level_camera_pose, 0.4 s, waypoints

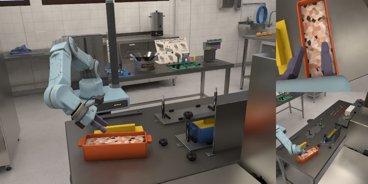R -144 411 787, 72 69 2, 3 0 -100, 38. Base. Camera 533, -1 33 94, 100 4 0
R464603447572569502503500400038 B500500500

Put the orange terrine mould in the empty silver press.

R473614446572569503504501400038
